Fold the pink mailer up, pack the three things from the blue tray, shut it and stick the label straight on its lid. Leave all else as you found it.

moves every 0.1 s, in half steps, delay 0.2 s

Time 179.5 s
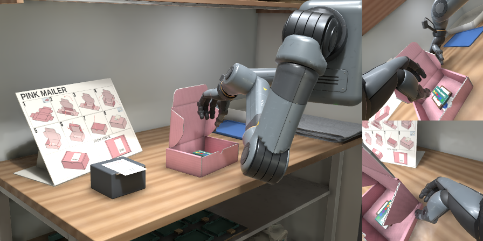C514 R524602639494576435418533546032t517522623i526571624m506570624r485571621e639550650 L527576600483596522553528420025t517473623i525432624m506431624r485431621e548580490

R496504498498500499500 L477416549489468504500t500501500i500499500m500501500e408438619
L468430562489474504500e409418613
L458448579488482505500m500499501e416406599
L454466587488490505500e429402578
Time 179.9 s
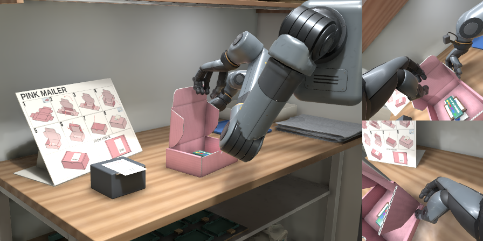C514 R523603638494574433418535546032t517522623i526571624m506570624r485571621e637550650 L522559608477597511569524432019t517469622i525435624m506433624r485431621e531568517

L458476573491496504500e448414559
L468484554494498504500e465434538
L483492529e479460519
L492496512500500500500e487478507
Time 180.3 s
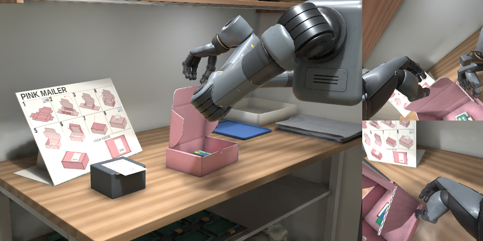C514 R523603638494574433418534546032t517522623i526571624m506570624r485571621e638550650 L513552625473596501574521436026t517474623i525432625m506432625r485431621e519549530

L496500503e493490501
hold
hold
hold
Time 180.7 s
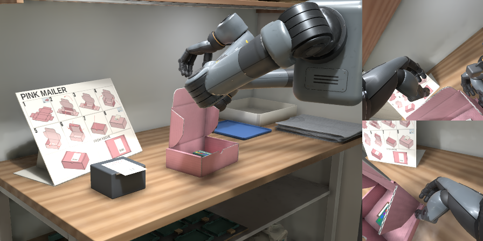C514 R524603638494574433418534546032t517522623i526571624m506570624r485571621e638550650 L511551627473596500574521436026t517474623i525432625m506432625r485431621e517546531

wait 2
R500498500 L501498498
hold
R500498500
hold
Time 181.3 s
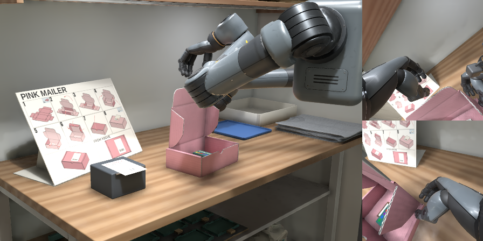C514 R523603638494574433418534546032t517522623i526571624m506570624r485571621e638550650 L512551627473596501574521436026t517474623i525432625m506432625r485431621e517546531

hold
R500508496500498500500 L516512490510498512500t500497500i500502500m500503500r500503500e491504482
R498518490500496500500 L531526480518496522500t500495500i500504500m500505500r500505500e489514468
R498520490500496500500 L531546478518498522500i500504500m500505500
R499516497 L522552484514498516500t500496500i500505500m500505500r500505500
R500516500 L511538492509498509500t500502500i500505500m500505500r500505500
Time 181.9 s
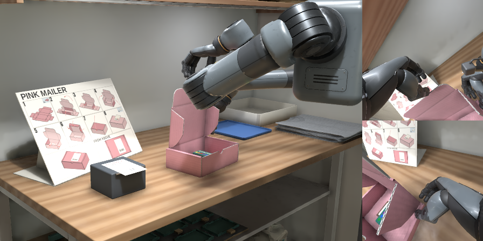C514 R523605637495574433417534544032t517522623i526571624m506570624r485571621e637551649 L515555624463592508572534440020t517471623i525434625m506435625r486434621e516549526

R503518499t500502500 L504516500i500505500m500505500r500505500
R504518497t499503500 Li500505500m500505500r500505500
Rt497504500 Li500505500m500505500r500505500
Li500505500m500505500r500505500
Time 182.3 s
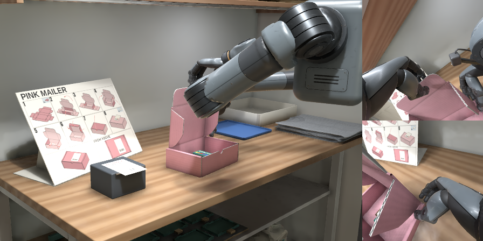C514 R523607638495574433417534544034t520520623i526571624m506570624r485571621e636552649 L517561623457589513570542442014t517472623i525440625m506442625r486441621e517552523

Rt495505500 L498500499501500503500i500505500m500506500r500505500
Rt495506500 L508504493510500512500i500505500r500505500
Rt494507500 L516510486518500522500t501492499i500504499m500502499
L514514485524500528500t502480495i499510496m500505497e493504478
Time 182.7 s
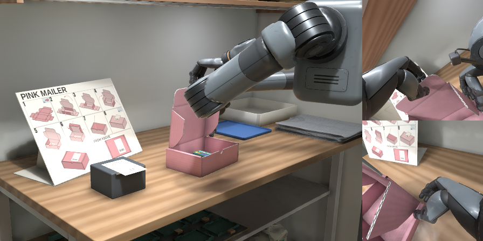C514 R523606638496574433417535543034t520520624i526571624m506570624r485571621e636552649 L517561623455588514569544443009t517472623i524445625m506447625r487445621e517552523

Rt494508499 L509518491525500531500t503469488i499515492m500508495r500505498
Rt494507499 L501520498523500530500t504470487i499515492m500509495r501507497
Rt494507499 L494526504524500528500i499515493m500510495
Rt494507499 L483534512521500524500i499516492r501508496
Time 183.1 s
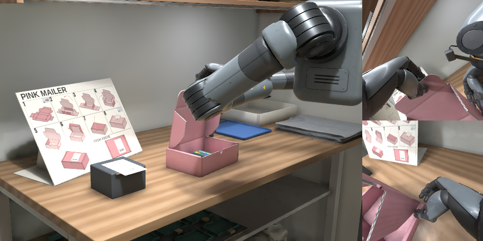C514 R523606637496574433417535543033t518521624i526571624m506570624r485571621e636551649 L520562621438573528557567453000t517464622i524450623m506449624r487446622e516553519

R501520498 L475542519518500522500m500511494
Rt494506498 L467548526511498514500t504473488i499516492m500510495r501506497e504500509
L463544528506498505500e504498511
Rt494507498 L466536528m500508496r500501500
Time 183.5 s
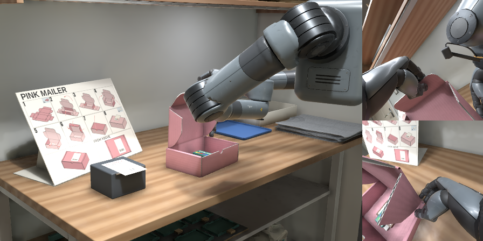C514 R523606637496574433417534544031t517523624i526571624m506570624r485571621e636551649 L518566623426555539542583464000t517463622i524450623m506449624r487449620e516553520

L470532523
Rt494509498 L475528519
L479524514t504471486
Rt494509498
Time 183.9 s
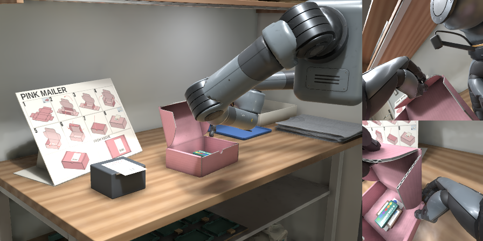C514 R523606637496574433417535543032t517521624i526571624m506570624r485571621e635552649 L512571627424552540541585466000t517464622i524450623m506450623r487450620e517553521

hold
L494512504
Rt494510498
L496504503500500500500
hold
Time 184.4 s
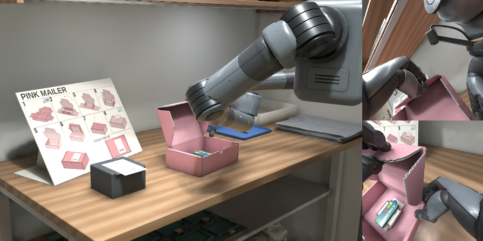C514 R523606637496574433417535543032t517522624i526571624m506570624r485571621e635552649 L511572628424552540541585467000t517464622i524450623m506449623r487450620e517553522

L496506504
Rt494510498
L496502503500500500500
Rt494511498
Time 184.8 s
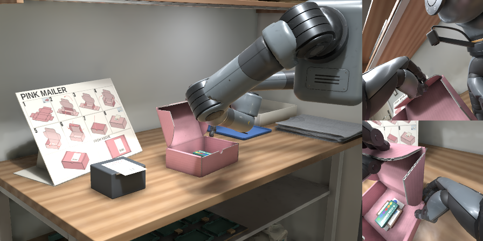C514 R523606637496574433417535543032t517522624i526571624m506570624r485571621e636552649 L511572628424551540540586468000t517464622i524450623m506450623r487450620e517553522

L496506504
hold
Lm500507498
Lt501486495i499507497m500503499
Lt500501500i500499500m500500499
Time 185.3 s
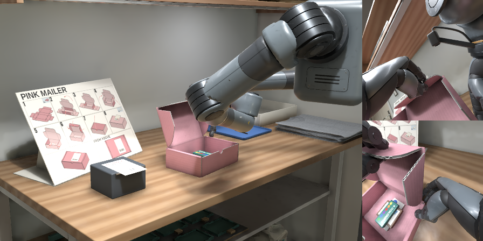C514 R523606637496574433417535543032t517522624i526571624m506570624r485571621e636551649 L511571628423550541539586468000t517464622i524450623m506450624r487450620e517553522

Rt494512497 Lm500499499r500499500
Lt500501500i500498500m500498500r500498500
Lt500501500i500498500m500498500r500497500
Lt500503500i500497500m500497500r500496500
Lt500509500i501487500m500487500r499489500
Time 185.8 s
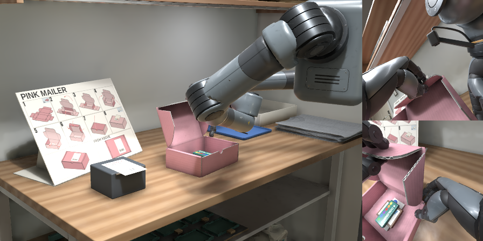C514 R523606637496574433417535543032t517522624i526571624m506570624r485571621e636552649 L511571628424550541539586468002t517466623i524447624m506447624r487448620e517553522

Lt500514501i502481500m500480501r499484501
Lt500517501i502474499m500474500r498479501
Lt500519500i502478500m500479500r498480501
Lt500519500i502482501m500483500r498479500
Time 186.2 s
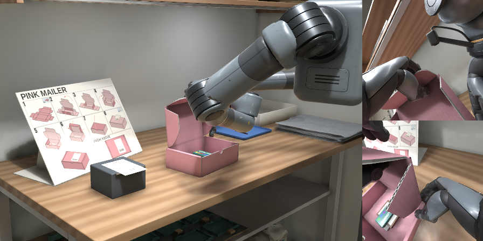C514 R523606637496574432417535543032t517522624i526571624m506570624r485571621e636552649 L511572628424550541539586468033t517478623i526429624m506428624r486432621e517553522

Rt495513497 Lt500518500i501487501m500487501r498482500
Lt500510500
Lt500504500
hold
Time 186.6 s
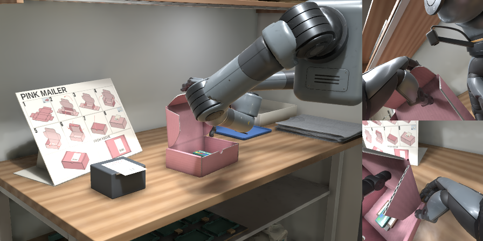C514 R523606637496574432417535543032t517522624i526571624m506570624r485571621e636551649 L511572628424550541540586468074t517499624i528409625m506409625r483409621e517553522

hold
Rt495513497 L496496503490502488500
L496486503480504474500
Rt495514497 L498476499479504467500
L501470498480506468500
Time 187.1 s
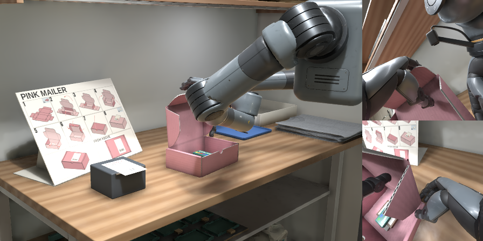C514 R523606637496574432417535543032t517522624i526571624m506570624r485571621e636551649 L511571628427557539544582463075t517499624i528408624m506408625r483408621e516553520

L494484504482506469500e488490492
L483508512486506470500e490492493
L477526515491508473500e494498490
L476532517492508471500e496500489
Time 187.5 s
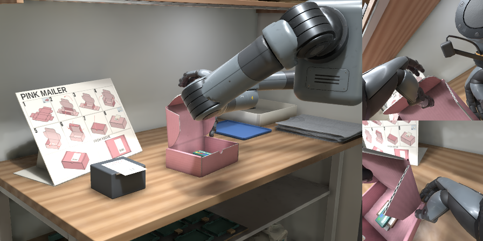C514 R523606637496574433417535543031t517522624i526571624m506570624r485571621e636551649 L511568628447579531561561450075t517499624i528408624m506408625r483408621e514551518

L482530513489506472500
Rt495514497 L490528506487504473500
L497528501484502474500
L504526496483500476500
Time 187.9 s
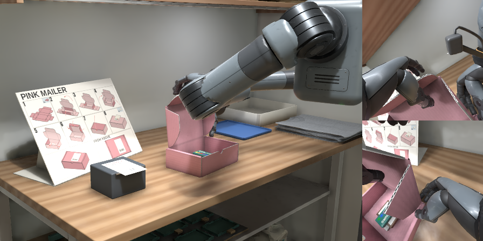C514 R523606637496574433417535543031t517522624i526571624m506570624r485571621e636551649 L508574630464589528569545443075t517499624i528408624m506408625r483408621e514551517

L515516488483500480500
L526502480488500487500
L531496473493500492500e498504490
Rt495515497 L532496472496500491500e497506487
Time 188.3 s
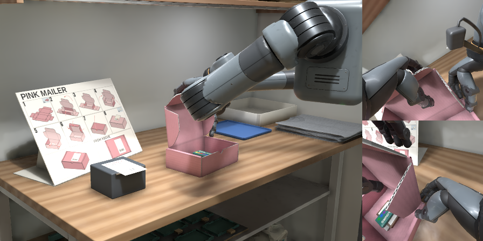C514 R523606637496574432417535543032t517522624i526571624m506570624r485571621e636551649 L512578627480596517574526439075t517499624i528408624m506408625r483408621e514552517

L532498472497500492500e503510486
L534502472496500494500e505512485
L534504472497500492500e505512485
L534508472498502490500
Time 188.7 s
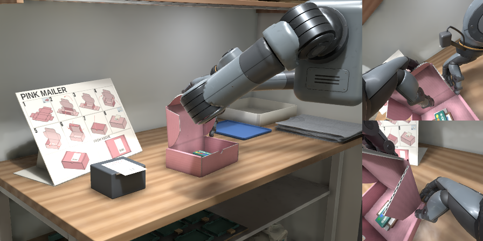C514 R523606637496574432417535543031t517523624i526571624m506570624r485571621e636551649 L520577620485598515576521438075t517499624i528408624m506408625r483408621e515554514

Rt495515496 L534510472498502490500
L531512473496500489500
L531516473496500487500i500501501
L531518473495500484500
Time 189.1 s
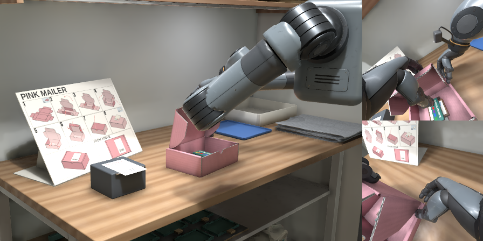C514 R523606637496574432417535543031t517523624i526571624m506570624r485571621e636551649 L529578613492599513576514437076t517499624i528407624m506407625r483407621e516558510

L531520473492500480500
L529522474489500477500
L523518480488500478500i500502500e507510490
L515514488490500484500m500503500
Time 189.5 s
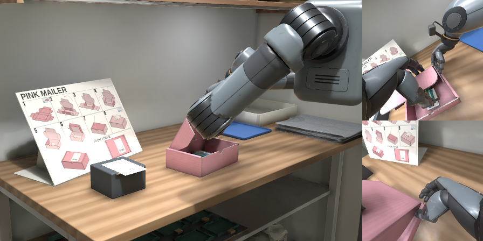C514 R523606637496574432417535543031t517523624i526571624m506570624r485571621e636551649 L537582606506599508577500437076t517499624i528407625m506406625r483407621e520562506

Rt495514497 L507508495494500490500
Lm500504499r500502499
Li500499500
Lr500501500
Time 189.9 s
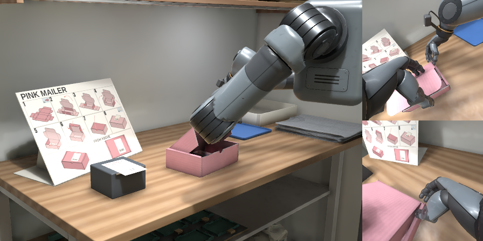C514 R523606637496574432417535543032t517522624i526571624m506570624r485571621e636551649 L539584604514599504577492437076t517499624i528408625m506405625r483407621e520563505

Lm500503500r500502500
Lt500494500i500505500m500501501r501507501
L495504506t500489500i499510500r501513500
L492504507t500488500i499510500r500501500
L492502507497500496500t500489500i499510500r500498500
L492502507499500497500t500490500i499510500m500499500
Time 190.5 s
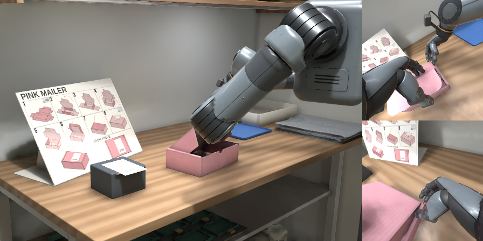C514 R523606637496574432417535543032t517522624i526571624m506570624r485571621e636551649 L539584604514599504577492437062t517490624i527416625m506407625r484414621e520562506

L494504508t500491500i500498500
L493506505504500504500t500491500
L494506504511500505500t500499499i500503499m500503499r500501500
L494508504516500508500
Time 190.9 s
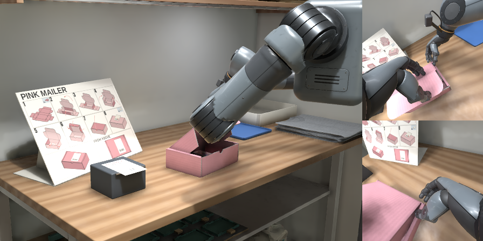C514 R523606637496574432417535543032t517522624i526571624m506570624r485571621e636551649 L538584605513599505577493437051t517480624i527417625m506407625r483409621e520562506

L494510504521500511500t500500499i499508499m500505500
L495512502527500514500t501498500
L493510501531502514500r500501500
L493510501531502514500t501496500i500503500m500502500
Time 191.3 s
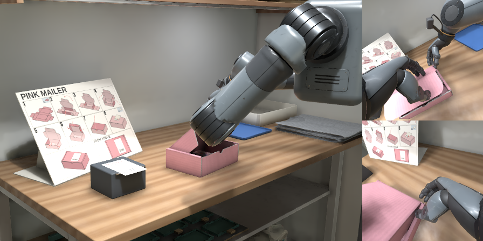C514 R523606637496574432417535543031t517522624i526571624m506570624r485571621e636551649 L537585606507598518577506437048t516481623i526422624m506411624r484410621e520564499

L493510501529502513500i500503500m500502500e505504455
L494512504527504514500t500496500r500501500e505502460
L494514504527504514500i500503500m500502500e509504460
L495514502529504514500t500495500e514504460
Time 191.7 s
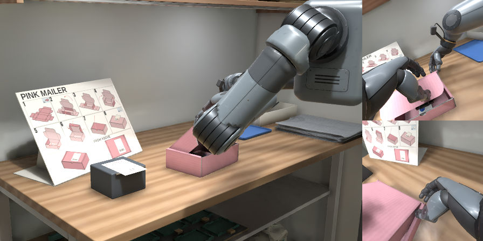C514 R523606637496574433417535543031t517523624i526571624m506570624r485571621e636552649 L536586606497592539574528439044t517480623i526425624m506413625r484411621e522565489

L496516500530506515500i500503500m500502500r500501500
L498518499529504519500t501495499m500502500
L500522500525502522500t501495499i500503500m500502500
L503524499520502522500t500494499i500504500m500502500r500501500
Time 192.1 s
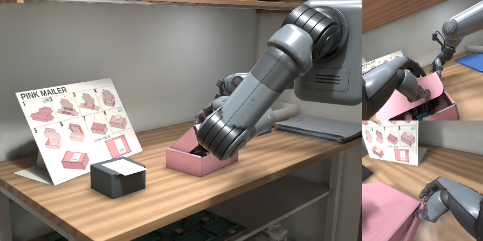C514 R523606637496574433417535543031t517523624i526571624m506570624r485571621e636551649 L536588606489581558567549445041t517478624i526426625m506415625r484412621e525566481

L504528497518500522500t500494499i500505499m500502500e511506492
L504528497515500519500t500493499i500506499m500502500r500501500
L503524499511500514500t500491499i499507499m500502500r500501500
L500518500507500508500t501491498m500502499r500502500
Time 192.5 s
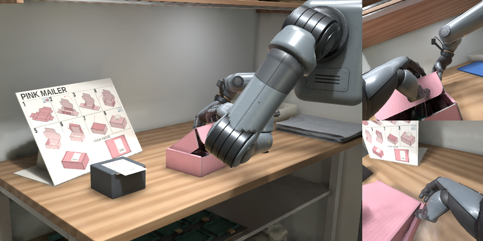C514 R523606637496574433417535543031t517523624i526571624m506570624r485571621e636551649 L537592605476567570556569454037t517476623i526427625m506417625r484413621e528568478

Lt501490498i499507499m500503500
Lt501489497i499508498m500503499r500502500
Rt496513497 Li499509499m500503500r500502500
Lt500489497i499509498m500503499r500502500
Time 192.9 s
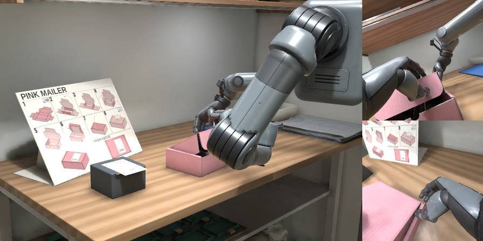C514 R523606637496574433417535543031t517523624i526571624m506570624r485571621e636551649 L538594605474564572554572456031t518472623i526429625m506420624r484414621e529568478

Lt500489497i499510498r500502500
Lt500493499i499507499m500501500r500502500
Lt499500501i500504500m500499501
Lt499502501i500502500m500498501
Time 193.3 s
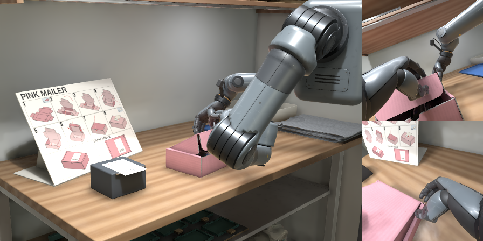C514 R523606637496574433417535543031t517523624i526571624m506570624r485571621e636551649 L538594605474564572554572456023t518467621i526431624m506423623r484416621e529568478

Li500502499r500501500
hold
Rt495512498
Lr500501500
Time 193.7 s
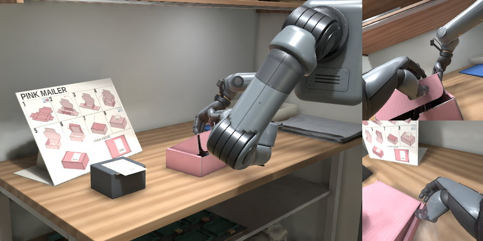C514 R523606637496574433417535543031t517523624i526571624m506570624r485571621e636551649 L538594605474564572554572456025t518469623i525432624m506421624r484418621e529568478

L496510504505500507500t499503500i500499500
L496518503512500515500t499510501i501493501m500498500
L497524501515500519500t499517501i501488501
L499526502515500519500t499517501i501488500m500498500
L499526502517500520500t499514500i501492500
